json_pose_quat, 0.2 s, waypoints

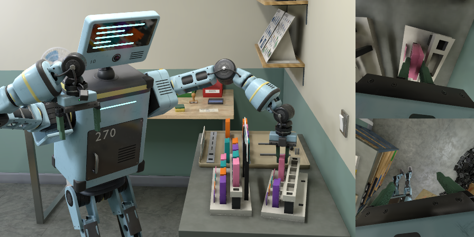R 380 -299 410, 0 -1 -100, 0 -100 1, 110. L 505 563 110, -1 1 -100, 84 55 0, 23. Base. Camera 1597 -899 833, -74 61 -28, 64 77 -3
{"right": {"position": [0.380, -0.299, 0.410], "rotation": [0.003, 1.000, 0.000, -0.001], "gripper": 0.110}, "left": {"position": [0.505, 0.563, 0.110], "rotation": [0.004, -0.475, -0.880, -0.002], "gripper": 0.023}, "base": [0.000, 0.000, 0.000]}

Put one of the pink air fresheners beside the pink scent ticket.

{"left": {"position": [0.505, 0.563, 0.105], "gripper": 0.000}}
